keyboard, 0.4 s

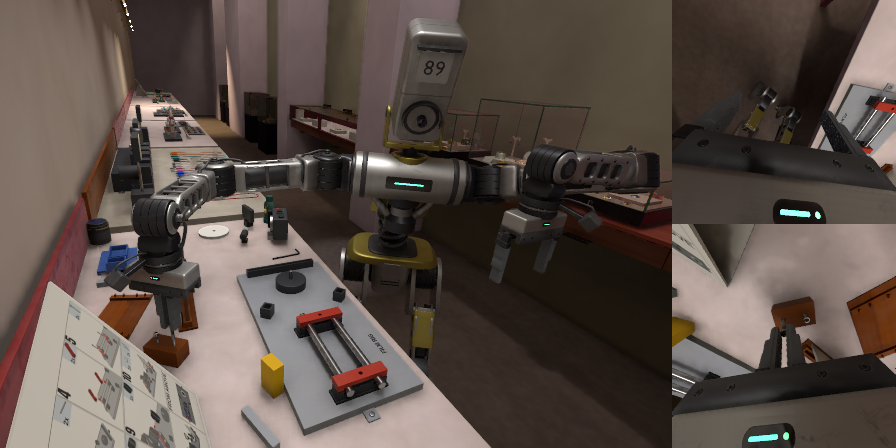R -280 442 549, 0 100 0, -98 0 19, 8. L 376 323 606, 0 100 0, -91 0 -41, 110. Base. Camera 1354, 3 38 92, 100 -7 0

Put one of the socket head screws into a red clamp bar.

R> d34 r45 s8 q10 x8
